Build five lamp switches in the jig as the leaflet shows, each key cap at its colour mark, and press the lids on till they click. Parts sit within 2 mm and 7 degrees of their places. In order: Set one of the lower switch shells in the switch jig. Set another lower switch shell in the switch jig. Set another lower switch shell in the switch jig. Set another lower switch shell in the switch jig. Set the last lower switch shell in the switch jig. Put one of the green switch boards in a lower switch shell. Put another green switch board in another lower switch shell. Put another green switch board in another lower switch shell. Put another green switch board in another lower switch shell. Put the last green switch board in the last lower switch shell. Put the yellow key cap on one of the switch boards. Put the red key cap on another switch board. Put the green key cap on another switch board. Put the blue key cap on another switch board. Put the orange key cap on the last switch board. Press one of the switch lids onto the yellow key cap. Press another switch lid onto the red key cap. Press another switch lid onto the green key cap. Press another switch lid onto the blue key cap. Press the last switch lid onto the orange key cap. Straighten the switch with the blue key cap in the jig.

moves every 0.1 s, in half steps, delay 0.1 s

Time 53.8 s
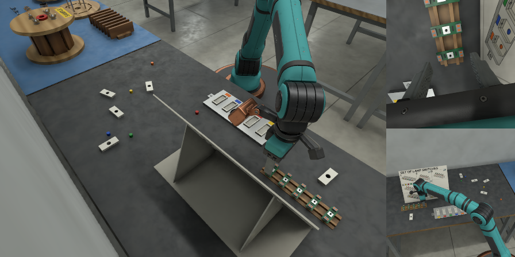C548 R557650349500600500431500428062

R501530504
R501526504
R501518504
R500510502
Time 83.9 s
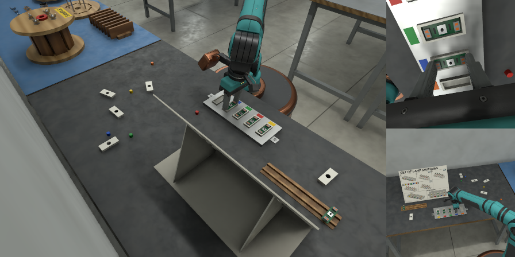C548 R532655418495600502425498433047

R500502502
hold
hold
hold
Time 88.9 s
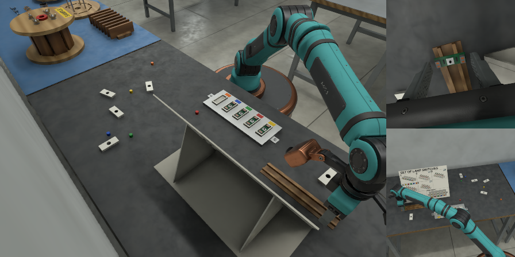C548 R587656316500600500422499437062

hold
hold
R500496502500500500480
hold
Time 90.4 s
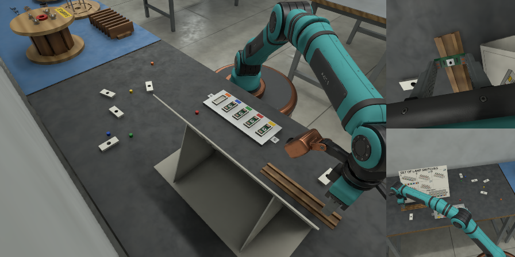C548 R585647319500600500422500437047

R434472623503498504500
R430486628
R428492628503498504500
R429494630
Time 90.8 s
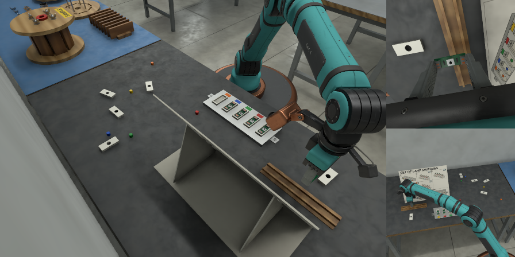C548 R575642337499600500423499437047

R429496630503498504500
R431496629
R431496629503498504500
R431496629503498504500
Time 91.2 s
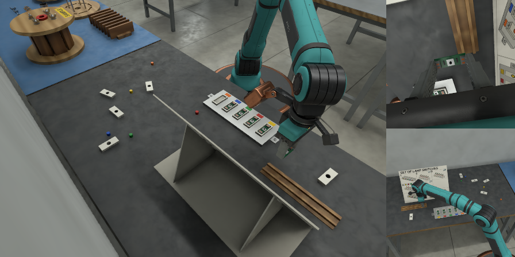C548 R563642358497600501423499436047

R431496629
R430496628501498504500
R431496629501500506500
R430496628503498506500
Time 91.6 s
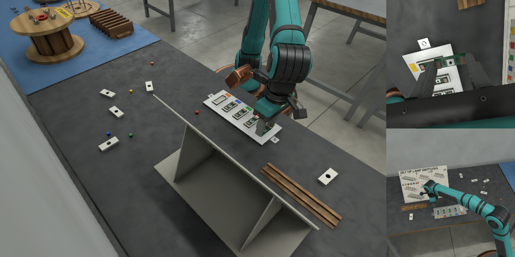C548 R552641378496600502424498435047

R429498630
R428498628503498504500
R428498628
R430500628501498504500
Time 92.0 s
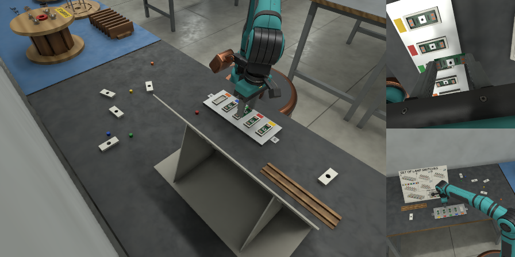C548 R540642398494600503425497434047

R432506627503498504500
R437518616
R444528601503500504500
R460540574
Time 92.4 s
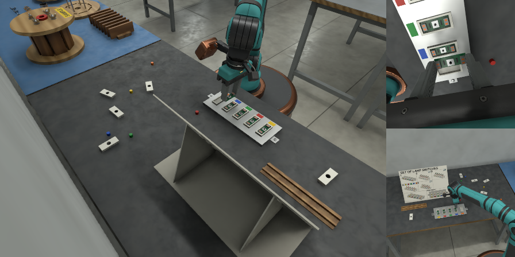C548 R529643418493600503425497434047

R476544547
R490540524
R496530511
hold
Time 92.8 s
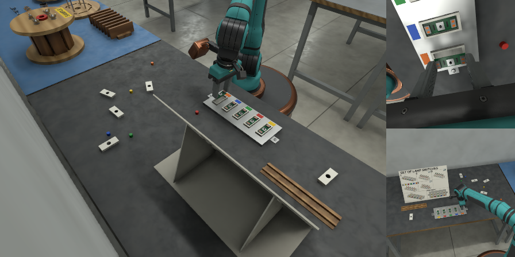C548 R523650428492600504425496434047

hold
hold
hold
R502504502
R502510502
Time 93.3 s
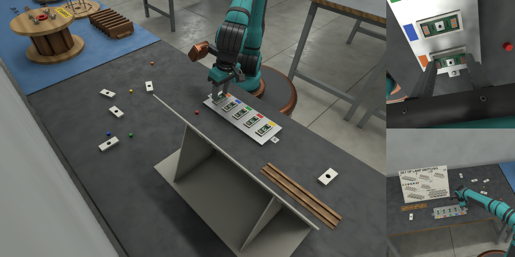C548 R523652428492600504425496434047

R502512502
hold
R505502503
R505500503
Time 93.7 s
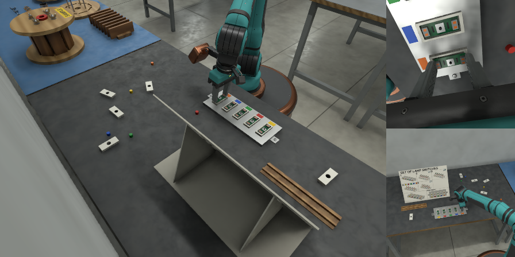C548 R523654428492600504425496434047

R505502503497500494500
R502504502494500489500
R500506502493500485500
R498506502494500487500
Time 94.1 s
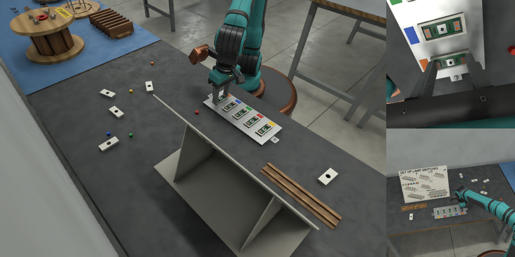C548 R524655428495600502425498434047

hold
R498500502497500496500
hold
hold
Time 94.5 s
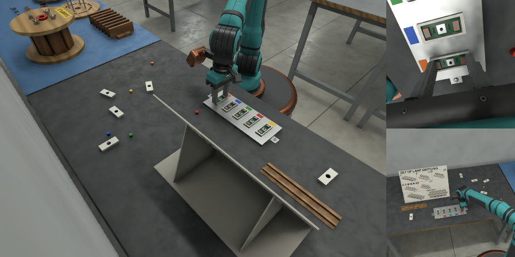C548 R524656428500600500425500434047

hold
R501498504500500500511
hold
hold
hold
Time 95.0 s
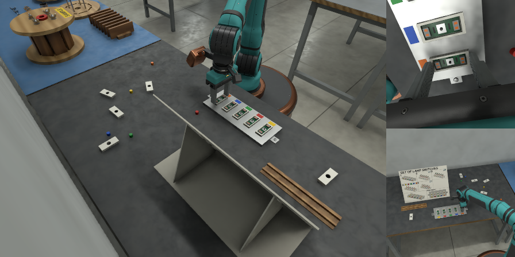C548 R524656428500600500425500434058

R500492502
R500478502
R492458503500496500500
R477438506500492500500
R445434511498482500470
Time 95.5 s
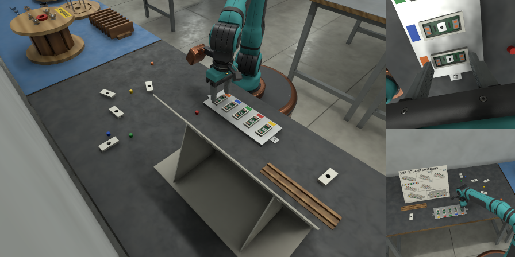C548 R523652428500600500426500433058

R408442520500470500500
R378460525500458500500
R361478528500452500500
R353490529500450500500
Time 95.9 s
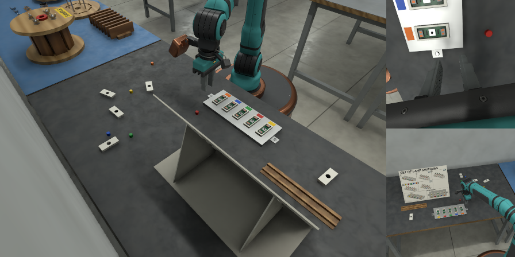C548 R509644431500600500438500421028

R351496531500450502500
R349498532500450502500
R349498532498448502500
R349498532498448502500
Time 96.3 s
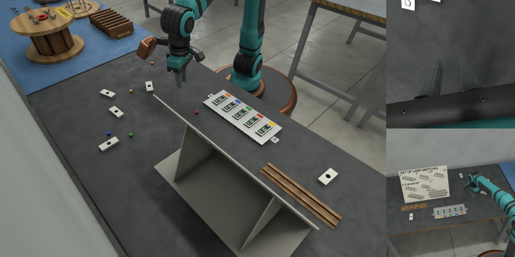C548 R485643435501600500463500407028

R349498530498450502500
R351500530500450502500
R351500530500450502500
R357504529500452502500
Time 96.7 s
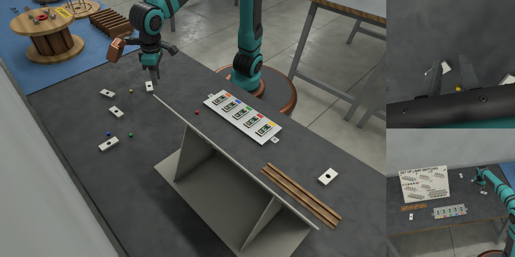C548 R461643440501600500491500400028

R367512529500456502500
R390522523500464502500
R420534518500472502500
R451538510
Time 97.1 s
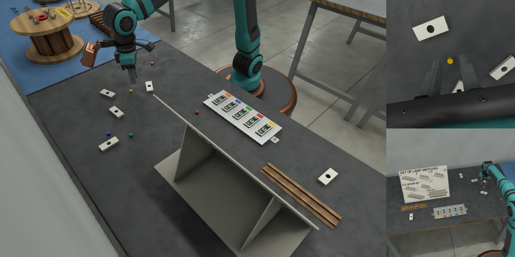C548 R440645444501600500515500401028

R477532506498492502500
R492522503
hold
R502502502500500500500
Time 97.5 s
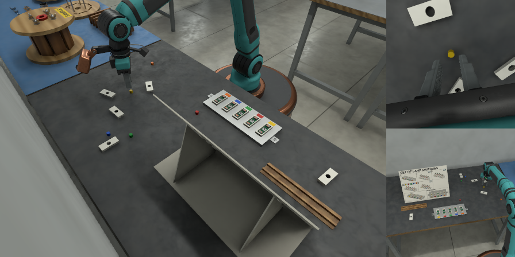C548 R435651445500600500520500402028

hold
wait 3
R500498502
R500502502
R500512502
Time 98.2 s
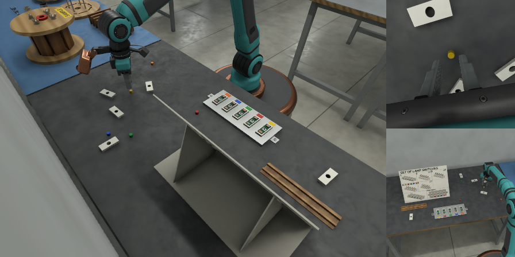C548 R435651444500600500520500402028

R500522500
R500530500
R500530500
R502528502
